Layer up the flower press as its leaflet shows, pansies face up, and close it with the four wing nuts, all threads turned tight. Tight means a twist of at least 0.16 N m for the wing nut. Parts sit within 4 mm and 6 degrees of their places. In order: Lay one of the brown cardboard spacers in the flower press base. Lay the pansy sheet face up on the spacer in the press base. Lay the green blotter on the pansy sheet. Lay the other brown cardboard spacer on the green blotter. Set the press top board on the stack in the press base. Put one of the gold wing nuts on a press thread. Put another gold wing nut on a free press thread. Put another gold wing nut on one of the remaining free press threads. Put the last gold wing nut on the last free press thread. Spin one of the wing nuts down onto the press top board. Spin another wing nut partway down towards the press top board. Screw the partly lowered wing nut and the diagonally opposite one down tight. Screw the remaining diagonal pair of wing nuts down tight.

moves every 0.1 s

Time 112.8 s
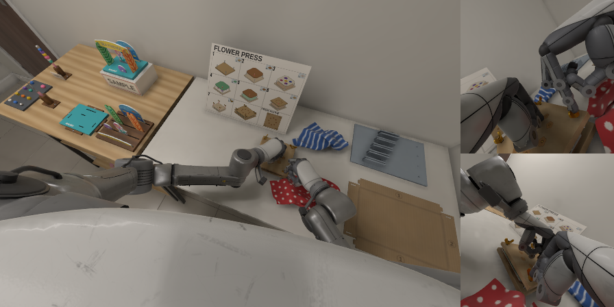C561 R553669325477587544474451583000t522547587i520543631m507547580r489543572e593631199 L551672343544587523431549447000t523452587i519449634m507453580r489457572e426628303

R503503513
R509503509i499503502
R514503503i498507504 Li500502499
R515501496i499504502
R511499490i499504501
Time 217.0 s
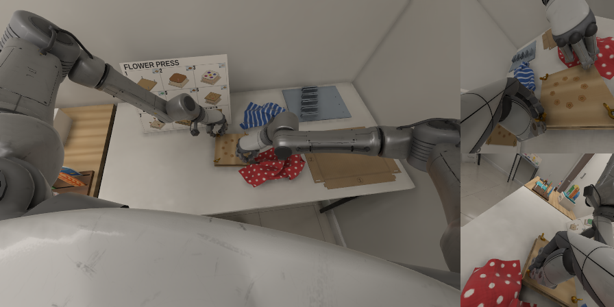C562 R515670337501600500400501507000t518545634i525553634m510558636r489547560e611584300 L484669368500600500410500455013t516464634i525434635m507435635r489457571e402557342

Rt503528486 L501499499501501500500t500497500i500504500m500505500
Rt503528486 L500499499500503501500i500504500m500505500
Rt503528486 L500499499500507500500t500497500i500504500m500505500
Rt503528486 L502499499500522500500t500497501i500504500m500501500
Rt503528486 L500499499500539500500t500497501i500504501m500499500
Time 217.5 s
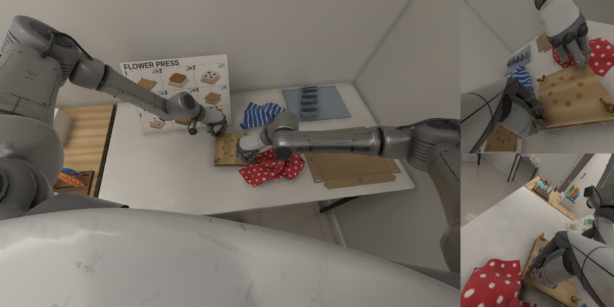C562 R514670337501600500400501507000t518545634i525553634m510558636r489547560e611584300 L484669368500600500405500470005t517461634i525439635m507441635r489457571e400560340

Rt503528486 L499500499500551500500t500501500i500504500
Rt503528486 L499500499500558500500t501494497i499504498m500504498
Rt503528486 L501500499500561500500t501491497i499505497m500506498r500500498
Rt503528486 L501500499499561500500t501489497i499506497m499507498r500500497
Rt503527486 L501499499499561501500t500494499m500504499r500500497e563505518
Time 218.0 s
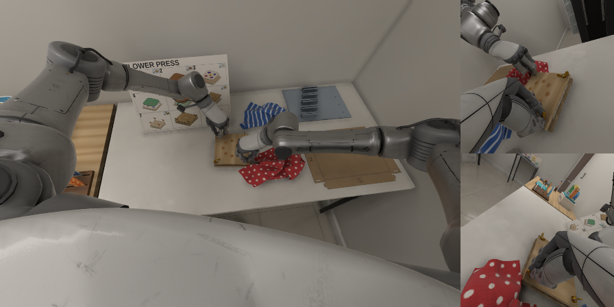C562 R514670337501600500400501507000t518545633i525553634m510558636r489547560e611584300 L484669367501600500425500566000t518455633i526439636m507444634r489457569e413571343

Rt503527486 L501500499500561501500t500495498i499506498r500499497
Rt503527486 L501500499500561501500t500495498m500503498
Rt503527486 L500500499500561502500t500494498i498507498m499504498
Rt503527486 L500500499501561502500t500493498r500500499
Rt503527486 L500500498501561501500t500492497i498508497m499504498
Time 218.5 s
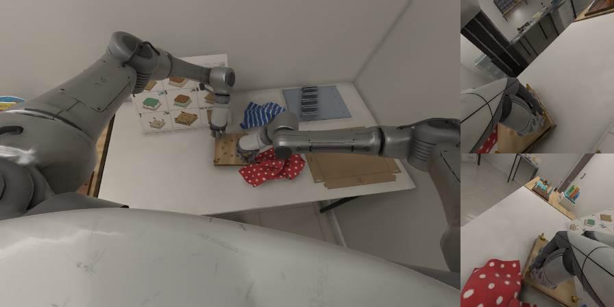C562 R514669337500600500400500507000t518545633i525553634m510558636r489547560e611584300 L484669367501600500514500599000t518454632i526439636m507445634r489456566e441569348

Rt503527487 L500500499500562501500t500491497i498509497m500505498r500500499
Rt503528487 L499500499500561502500t500489496r500499499e538480502
Rt503528487 L499499499500556502500t501488495i498509496m500506497r500499499
Rt503528487 L499499499500548501500t500490496i499507497m499504498
Rt503527486 L500499499500529501500t500496498i500502499m500501499r500501500
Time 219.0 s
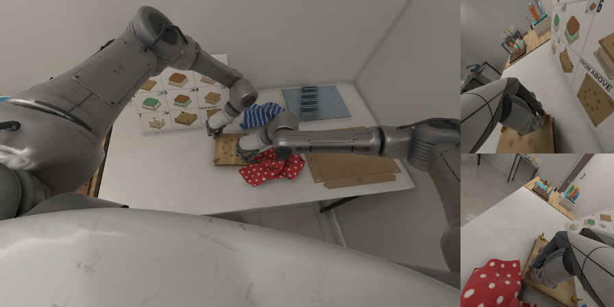C562 R514669337500600500400500507000t518545634i525553635m510558636r489547560e610584300 L484669367500600500596500528000t518454633i525440635m507446634r489455565e456558349

Rt503527486 L500497499t500501500i500499500m500499500r500501501
Rt503527486 L499493499500498500500i500499500
Rt503528486 L499488499500492500500t500501500i500499500m500499500
Rt503527486 L500489499500479500500t500502500i500499500m500499500
Rt503527486 L500492499500466500500t499506501i500496500m500493500r500500502
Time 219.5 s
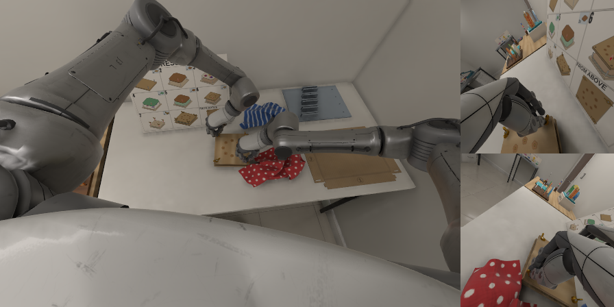C562 R514669336500600500400500507000t518545633i525553635m510558636r489547560e611584300 L484665367500600500594500534000t518455633i526438636m507444634r489456566e455556350

Rt503527486 L500496499500453500500t498510501i500494500m500489501r500501503
Rt503527486 L499499500500444500500t498510501i500494500m500489501r500501504
Rt503528487 L499500500500440500500t499507501r500500503
Rt503528487 L499500500500439499500r500500502
Rt503528487 L499500499501439499500m500499500
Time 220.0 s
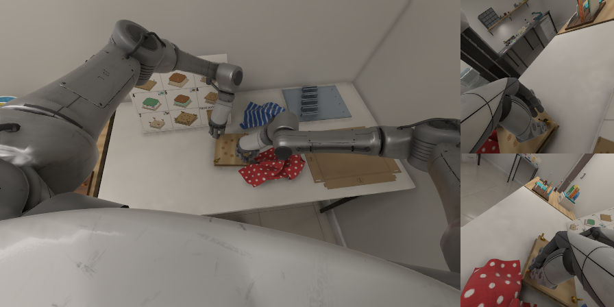C562 R514669336500600500400500507000t518545633i525553634m510558636r489547560e611584300 L485664367499600500524500597019t516467634i526432635m507432635r489456570e441566349

Rt503528486 L498500499501439499500t500501500r500500501e450507495
Rt503527486 L498499499500439499500
Rt503528486 L499499500500439499500
Rt503528486 L499499500500439498500
Rt503528486 L499499499501438498500
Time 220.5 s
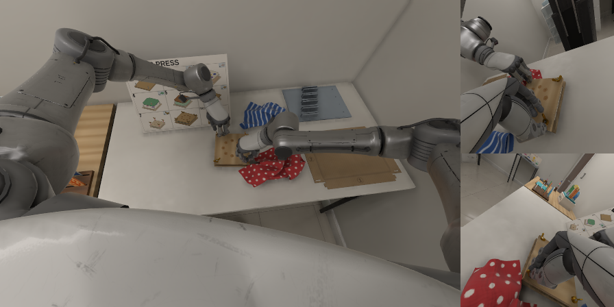C562 R514669336501600500400501507000t518545633i525553634m510558636r489547560e611584300 L484665368499600500424499565020t516468634i526432635m507432635r489456571e412566344

Rt503527486 L499499498501438499500
Rt503528486 L500499498501440499500
Rt503528486 L500500499501448498500
Rt503528486 L501501498501458498500
Rt503528486 L501500498501475499500
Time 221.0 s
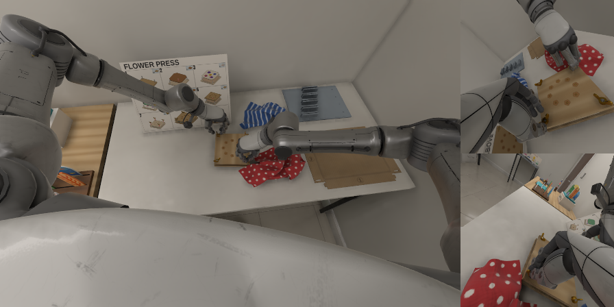C562 R515669337501600500400501507000t518545633i525553634m510557636r489547560e611584300 L484665368500600499404500472020t516468634i526432635m507432635r489456571e400557341

Rt503528486 L501499498501491500500
Rt503528486
Rt503528486 L500500499
Rt503528486 L500501499500499500500
Rt503528486 L500506499500491500500
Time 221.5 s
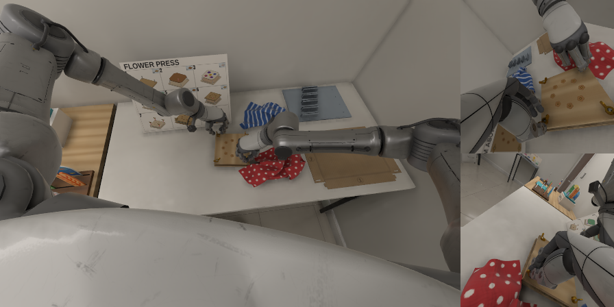C562 R515669337501600500400501507000t518545633i525553634m510557636r489547560e611584300 L484665368500600500407500464020t516468634i526432635m507432635r489456571e401555342

Rt503528486 L500511499500485500500t500498500i500502500m500502500
Rt503528486 L501509498500489500500t501495500i500505500m500505500
Rt503528486 L501504499i500505500
Rt503528486 Lt501496500i500505500m500505500
Rt503528486 L500499499501501500500t501496500i500505500m500505500
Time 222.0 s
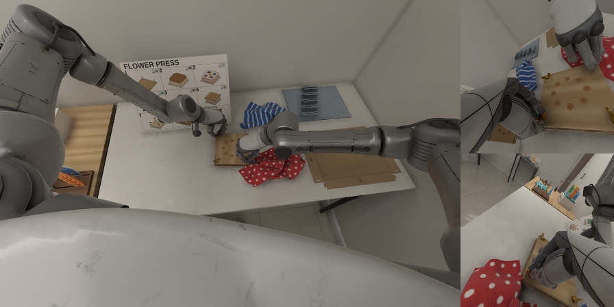C562 R514669337501600500400501507000t518545633i525553634m510558636r489547560e611584300 L484669368500600499413500450010t516463634i526437636m507437635r489456571e404556343

Rt503528486 L500499499501503500500i500505500m500505500
Rt503528486 L501499499500507500500t501496500i500506500m500505500
Rt503528486 L501499499500524500500t500501500i500501500m500503500
Rt503528486 L501500499500542500500t501489496i498506497m500504497r500500499
Rt503528486 L498500499500553501500t501488496m500502498r500500497e499536491
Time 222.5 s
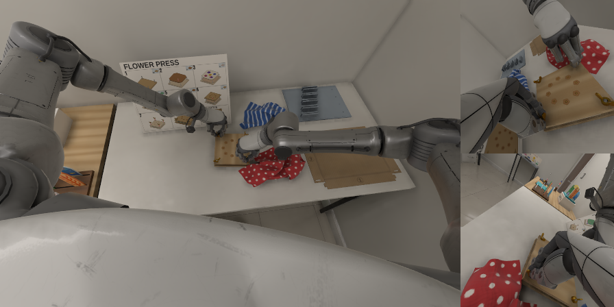C562 R514669337501600500400501507000t518545633i525553634m510558636r489547560e611584300 L485669368500600500402500482003t517461634i526440636m507443635r489456571e399563339

Rt503528486 L499500499500559500500t501489497i499507498m500503498
Rt503528486 L501500499499561500500t500496499i499506498m500502499r500500497
Rt503528486 L501500499499561500500t499498500i499507498
Rt503528486 L501501499500561500500t500497499m499502499r500499498
Rt503527486 L501501499500561500500t500495499m499503499
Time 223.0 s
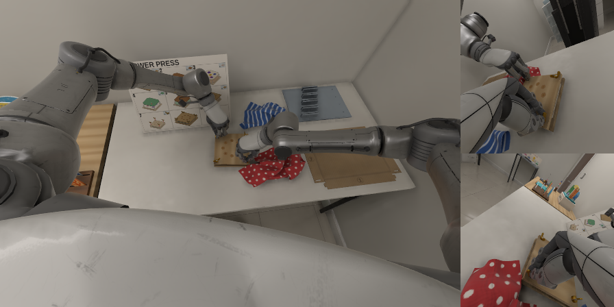C562 R514669337500600500400500507000t518545633i525553634m510558636r489547560e611584300 L484669368501600501439500579000t518453632i526440636m507443634r489456567e417572344

Rt503527486 L501501498500561501500t500494498i498508497m499504499
Rt503527486 L501501498500562502500t500493498i498509497r500500499
Rt503527486 L501501498500562502500t500492497i498510497m500505498
Rt503527487 L500500499500561502500t500490496i498511496r500500499e552488504
Rt503527487 L500500499500561501500t501489496m500506498
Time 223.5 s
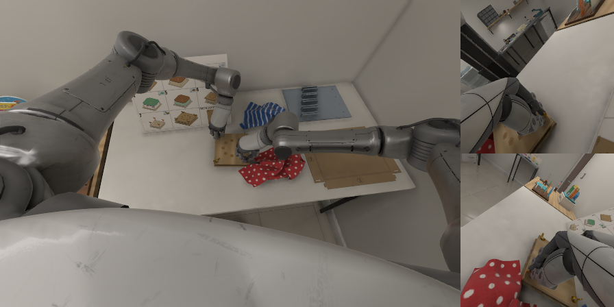C562 R514669337500600500400500507000t518545633i525553634m510558636r489547560e611584300 L484669367501600500533499594000t518453633i526441636m506444634r489456566e445568348

Rt503528487 L500500499500561501500t501487495i497511496m500506497r500500499
Rt503528487 L500500499500558501500t501486495i497511496
Rt503528486 L500500499500551501500t501489496i498509497m500504498
Rt503527486 L499499499500531501500t500496499i500503499m499501500
Rt503527486 L500498499t500501500i501500500m499500500r500500501
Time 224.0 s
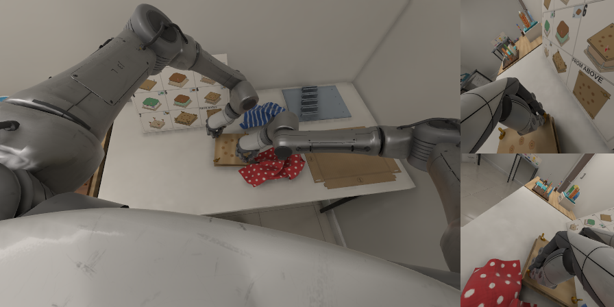C562 R514669337500600500400500507000t518545633i525553635m510558636r489547560e610584300 L484669367501600500598499521000t518454633i526441636m507445635r489456565e455558349

Rt503527486 L500493499500499501500i500499500m500499500
Rt503528486 L500489499500492500500t500501500i500499500m500499500
Rt503528487 L500489499500480500500t500502500i500499500m500498500
Rt503528487 L499493499500466500500t499504500i500496499m500495500r500500501
Rt503528486 L499496499500452500500t498509500i500493499m500491500r500501503
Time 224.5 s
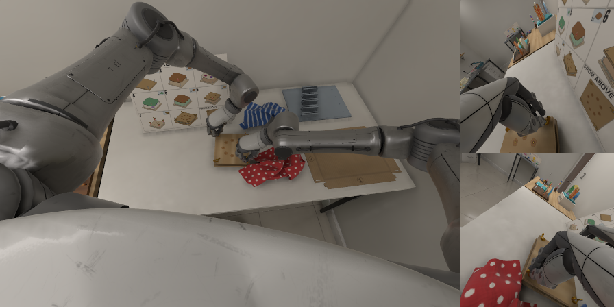C562 R514669337500600500400500507000t518545633i525553634m510558636r489547560e611584300 L484665367500600500588500547000t518456633i526439636m506442635r489456566e452558350

Rt503527486 L499498499500444500500t498511501i500492500m500489501r500501504
Rt503527486 L499500499500440500500i500494500r500501504
Rt503527486 L499500500500439499500e465517496
Rt503528486 L499500500500439499500r500500502
Rt503528487 L499499500500439499500
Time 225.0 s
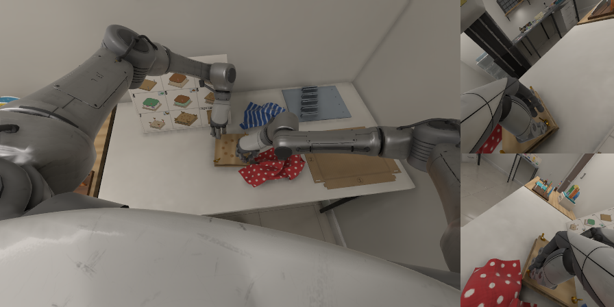C562 R514670336500600500400500507000t518545633i525553634m510558636r489547560e611585300 L485665367499600500501500600020t516467634i526431635m506431636r489457571e436568348

Rt503528487 L499500499500439499500
Rt503528486 L498499500501439499500
Rt503528486 L498499499501439499500
Rt503528486 L499499499501439499500
Rt503528486 L500499499501439498500e456489485
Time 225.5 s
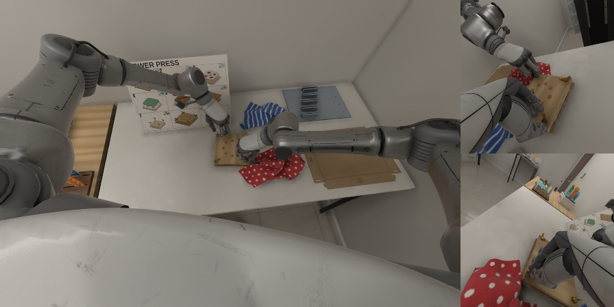C562 R515670336501600500400501507000t518545634i525553634m510557636r489547560e611584300 L484665368498600500411498546020t516467634i526431635m506431636r489457571e407567341

Rt503528486 L500499499501440498500
Rt503528486 L500500498501447499500
Rt503528486 L501500498501458499500
Rt503528486 L500500499501476499500
Rt503528486 L500500498501491499500
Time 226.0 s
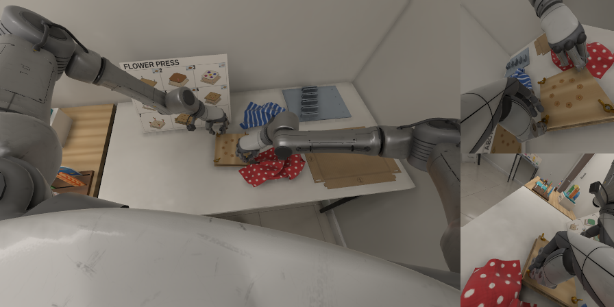C562 R514669337501600500400501507000t518545634i525553634m510558636r489547560e611584300 L484665368500600500406500466020t516467634i526431635m506431636r489457571e401555342

Rt503528486
Rt503528486 L500499499500500500500
Rt503528486
Rt503528486
Rt503528486
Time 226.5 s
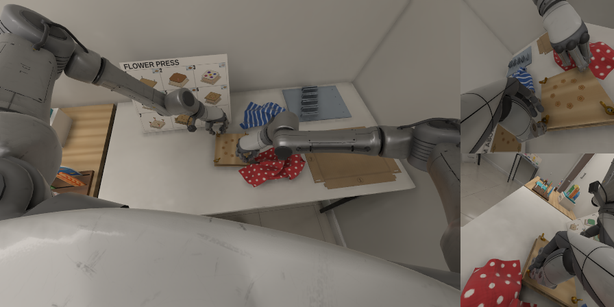C562 R515669337501600500400501507000t518545634i525553634m510557636r489547560e611584300 L484665368500600500407500464020t516467634i526431635m506431636r489457571e401555342

Rt503528486
Rt503528486 L499500498
Rt503528486
Rt503528486
Rt503528486
Rt503528486
Rt503528486
Rt503528486 L500503499500498500500
Rt503528486 L501510500500494500500
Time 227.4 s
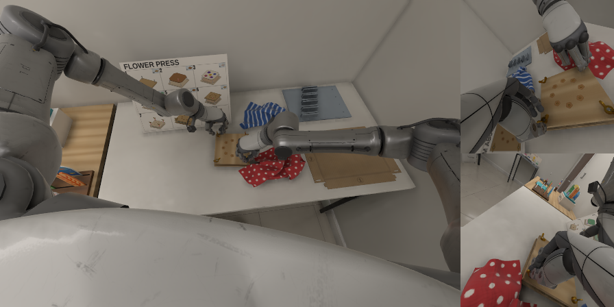C562 R515669337501600500400501507000t518545634i525553634m510557636r489547560e611584300 L484666367500600500407500463020t516467634i526431635m506431636r489457571e401556341

Rt503528486 L501511500500493500500t500497500i500503500m500504500
Rt503528486 L501506499t501495500i500505500m500506500
Rt503528486 L501501499501500500500i500505500
Rt503528486 Lt501496500i500505500m500506499
Rt503528486 L500499499500502500500t501497500i500505500m500506499
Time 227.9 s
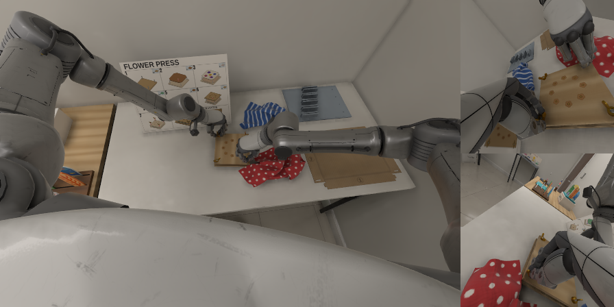C562 R515669337501600500400501507000t518545634i525553634m510557636r489547560e611584300 L484670368500600500409500458010t516463634i526436635m506437636r489457571e402558342

Rt503528486 L500499499500504500500t501497500i500505500m500505500
Rt503528486 L501499499500514500500t501497500m500499500
Rt503528486 L501500498500530500500t500501500i499502499m500501499
Rt503528486 L500500499500544500500t501489496i498506498m500505497r500500499
Rt503528486 L499500499500554500500t502477491i497511496m499511495r500500497
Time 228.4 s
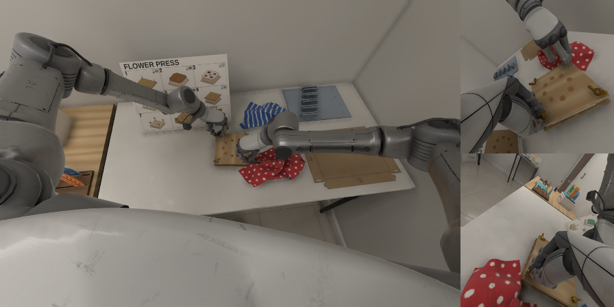C562 R515669337501600500400501507000t518545634i525553634m510558636r489547560e611584300 L484669368500600500401500488006t517461634i526439636m506440635r489457571e399567338

Rt503528486 L500499499500559500500t503470487i497516493m499514493
Rt503528486 L501500499500561500500t502476489m499511494r500500497
Rt503528486 L502501499499561501500t502478489i496517493m500511494r500500497
Rt503528486 L501501499500561501500t502478489r500500497
Rt503528486 L501500499500561501500t502478489r500500497
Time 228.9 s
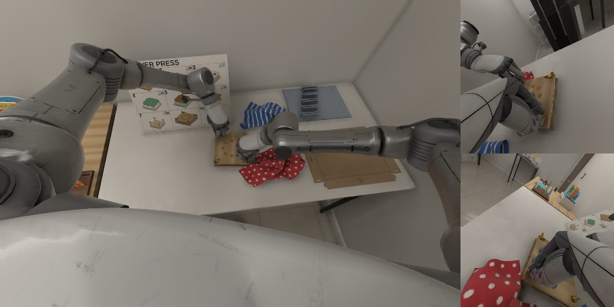C562 R514669337501600500400500507000t518545633i525553634m510558636r489547560e611584300 L484669367501600500452500588000t518453632i525440636m508445633r489457566e422573344

Rt503527486 L500500499500561501500t502478489i497516493r500499497
Rt503527486 L500500499500560501500t502478489r500499497
Rt503527486 L500500499501561501500t502477489m497513494r500499497
Rt503527486 L500500499501561501500t502477489e545484504
Rt503527486 L499500500501561501500t503476489i497515494r500499498
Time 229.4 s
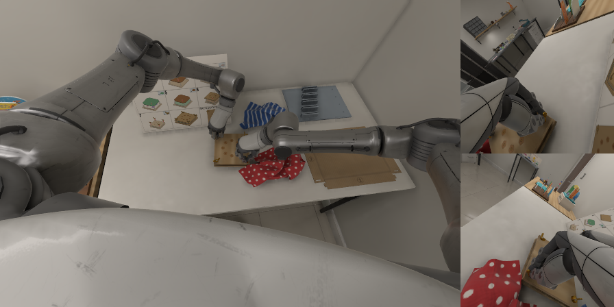C562 R514669337500600500400500507000t518545633i525553634m510558636r489547560e611584300 L484669367501600500557499582000t518453632i525442635m508446634r489455562e447568348

Rt503527487 L499500500500558501500t503476488m497512493
Rt503527487 L499500500500552502500t503476488r500498499
Rt503527487 L499500500501538501500t501487495i498507497m498506497r500499500
Rt503527486 L499499500t500500499i499500500m500501500r500501501
Rt503527486 L500496500500502501500t500501500i500499500m500499500
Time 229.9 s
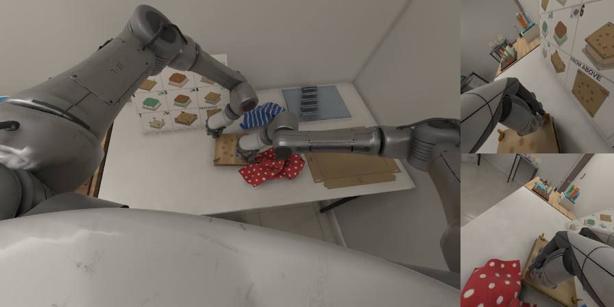C562 R514669337500600500400500507000t518545633i525553634m510558636r489547560e610584300 L484669367501600500598499520000t518454633i526441636m508446634r489454561e455558349

Rt503528487 L500491500500496501500m501499500
Rt503528487 L500488499500487500500t500501500i500499500m501498500
Rt503528487 L500489499500473500500i500498500
Rt503528486 L499494499500459500500t499506501i500495500m500492500r500501503
Rt503528486 L499498500500448500500t498511502i500492500m500489501r500501506
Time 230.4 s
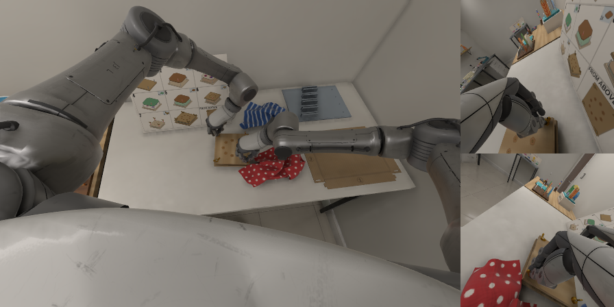C562 R514669337500600500400500507000t518545634i525553634m510558636r489547560e611584300 L484665367500600500584500554000t517457633i526439635m509443634r489456562e451560349

Rt503527486 L499500500500442500500i500493500m499489501r500501506
Rt503528486 L499500499500439499500m498494501r500500506
Rt503527486 L499500499500439499500i500498500m498497500r500500504e462515496
Rt503527486 L499499500500439499500t500501500r500500503
Rt503528486 L499499500500439499500t500501500
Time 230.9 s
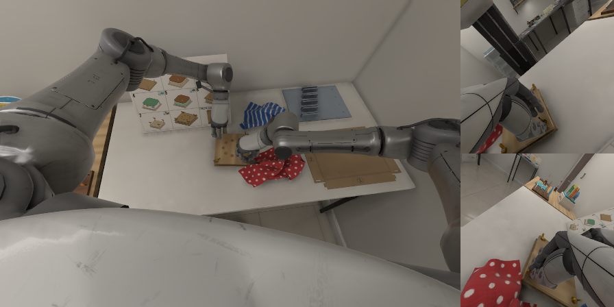C562 R514669336501600500400500507000t518545633i525553634m510557636r489547560e611584300 L485665367499600500491500600019t516466634i526432635m507431635r489456570e433569347

Rt503528486 L499500499500439499500
Rt503528487 L499500499501439499500
Rt503528487 L499499498501439499500
Rt503528486 L499498498501439499500
Rt503528486 L500498499501438498500
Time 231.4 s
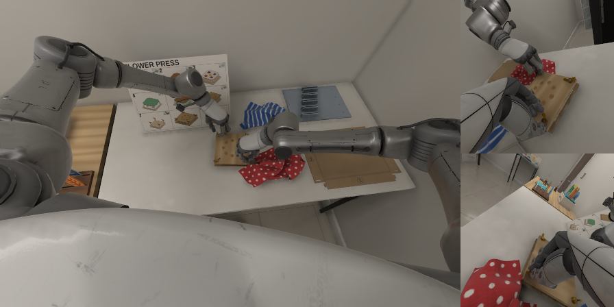C562 R515669336501600500400501507000t518545634i525553634m510557636r489547560e611584300 L484665368498600500411499546020t516467634i526431635m507431635r489456571e404567340

Rt503528486 L500499499501443498500
Rt503528486 L501501498501452498500
Rt503528486 L501501498501467499500
Rt503528486 L501500498501484500500
Rt503528486
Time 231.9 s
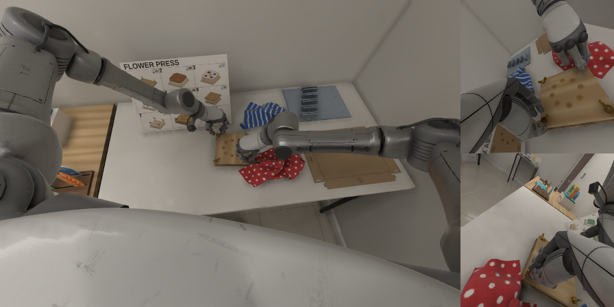C562 R514669337501600500400501507000t518545634i525553634m510558636r489547560e611584300 L484666368500600500407500464020t516467634i526431635m507431635r489456571e401555342

Rt503528486
Rt503528486
Rt503528486 L500503499500498500500
Rt503528486 L501509499500493500500
Rt503528486 L501511499500492500500t501496500i500504500m500503500
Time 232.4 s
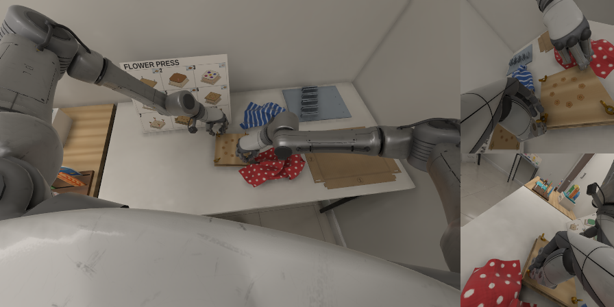C562 R515669337501600500400501507000t518545634i525553634m510557636r489547560e611584300 L484667368500600500408500462020t516467634i526431635m507431635r489456571e403556342

Rt503528486 L501506499t501495500i500505500m500504500
Rt503528486 Lt501495500i500505500m500504500
Rt503528486 Lt501495500i500506500m500505500
Rt503528486 L501499499500502500500t501496500i500505500m500504500
Rt503528486 L501499499500504500500t501496500i500501500m500505500
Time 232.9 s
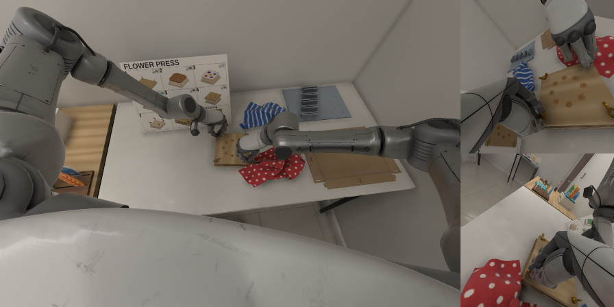C562 R515669337501600500400501507000t518545634i525553634m510557636r489547560e611584300 L484670368500600500409500458006t517460634i526438636m507438635r489456571e404557343

Rt503528486 L501500498500514500500t500501500m500505500
Rt503528486 L501500499500530500500t500501500m500502500
Rt503528486 L499500499500545500500t501491497i499506498m500501498r500500499e492541486
Rt503528486 L499500499500555500500t501489497m500500499r500500498
Rt503528486 L501499499500559499500t501491498i499508498m500502499r500500497
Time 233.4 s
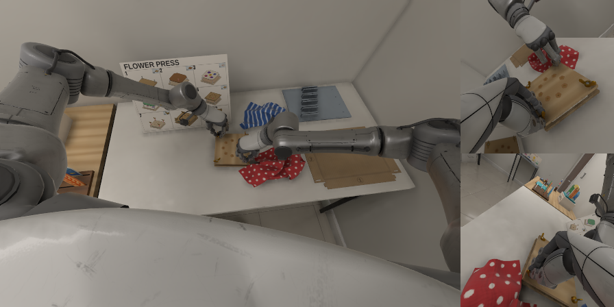C562 R515669337501600500400501507000t518545634i525553634m510557636r489547560e611584300 L484670368499600500400499506004t517459634i526437636m507441634r489456571e401570338

Rt503528486 L502499499500561500500t501491497
Rt503528486 L502500498499561500500t501491497i498509497m500503499r500499498
Rt503528486 L502500498499561501500t501489497i498509497r500499498
Rt503528486 L501500498500561502500t500494499i498507498m500501500
Rt503528486 L501500498501561502500
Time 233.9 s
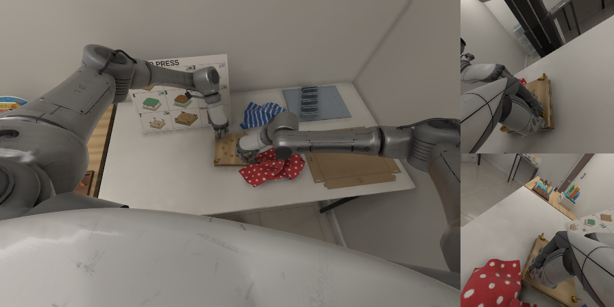C562 R514669336501600500400501507000t518545634i525553634m510558636r489547560e611584300 L484670368502600500461501592001t517457634i526439636m507442634r489456567e427574345

Rt503528486 L501500498501561502500t500494498
Rt503528486 L501500499500561502500
Rt503528486 L500500499500561502500
Rt503528486 L500500499501561501500t500494498r500500501e537479504
Rt503528486 L499500499501559501500t500495498
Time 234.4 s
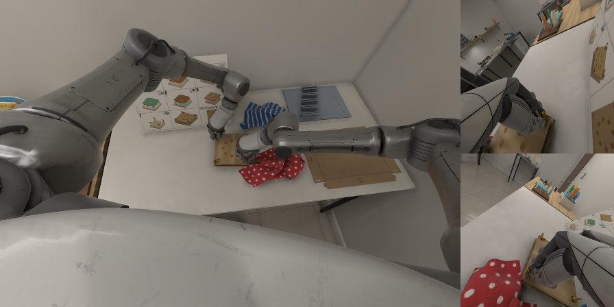C562 R514669336500600500400500507000t518545634i525553634m510558636r489547560e611584300 L484670367501600500573499568001t517458634i526438636m507442634r489455567e449567348

Rt503528486 L499500500501553501500t500495498
Rt503528486 L499499500501538501500t500498500i499504499
Rt503528486 L499498500501518501500t500500501i500499500r500500499
Rt503528486 L499496500500502501500t500501500m500499500
Rt503528486 L499491499500495501500t500501500i500499500m500498500
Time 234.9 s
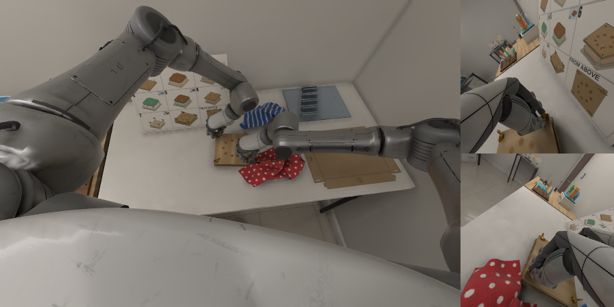C562 R514669337500600500400500507000t518545634i525553634m510558636r489547560e611584300 L484669367500600500598500520002t517458635i526438636m507443634r489455567e455559349

Rt503528486 L500489499500486500500t500501499i500499500
Rt503528486 L500491499500473500500t499504500i500497500m500495501r500500502
Rt503528486 L499494499500459500500t499508500i500494499m500492501r500501503
Rt503528486 L499497499500448500500t499508500i500494499m500492500r500501504
Rt503528486 L500499500500442499500m500494500
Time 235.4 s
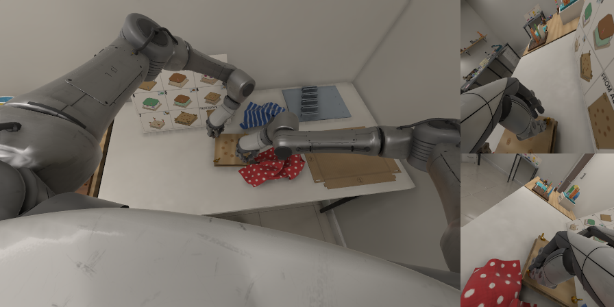C562 R514669336500600500400500507000t518545634i525553634m510558636r489547560e611584300 L484665367500600500578500563013t516464634i526434636m507435635r489456569e449563349

Rt503528486 L499500500500440499500r500500502
Rt503528486 L499500500500439499500
Rt503528486 L499500500500439500500
Rt503528486 L499500499500439500500i500501500e448506491
Rt503528486 L499499499501439499500
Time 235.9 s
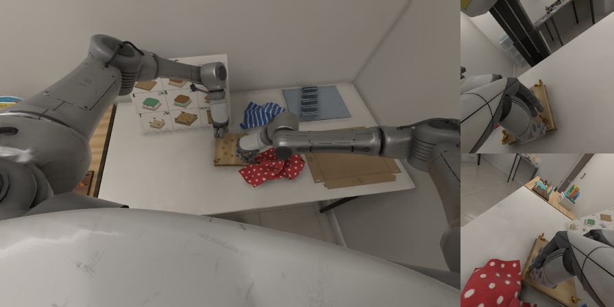C562 R514669336501600500400501507000t518545634i525553634m510557636r489547560e611584300 L485665367499600500469500595020t516467634i526431635m507431635r489456571e427570346

Rt503528486 L499499499501439499500
Rt503528486 L499499499501439498500
Rt503528486 L499499499501439498500
Rt503528486 L499498499501439499500
Rt503528486 L500499499501443499500
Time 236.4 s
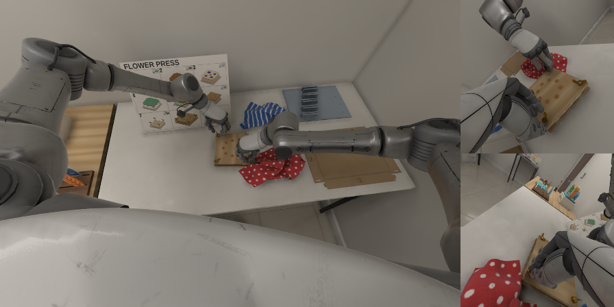C562 R515669336501600500400501507000t518545634i525553634m510557636r489547560e611584300 L484666368498600500401498514020t516467634i526432635m507431635r489456571e400566339

Rt503528486 L502500499501451498500
Rt503528486 L502500499501466498500
Rt503528486 L501499498501484499500
Rt503528486 L500499498
Rt503528486
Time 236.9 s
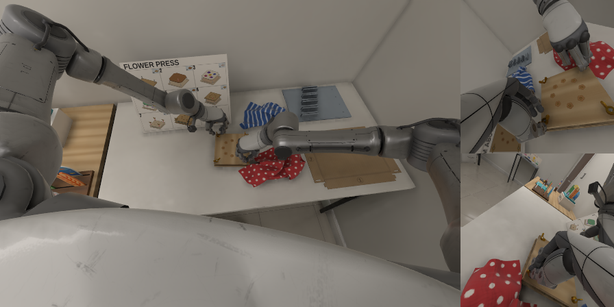C562 R514669337501600500400501507000t518545634i525553634m510557636r489547560e611584300 L484666368500600500407500464020t516467634i526432635m507431635r489456571e401555342

Rt503528486
Rt503528486 L501503499500496500500
Rt503528486 L501510499500489500500
Rt503528486 L500511498500488500500t500498500i500503500m500503500
Rt503528486 L500506498t501496500i500505500m500504500
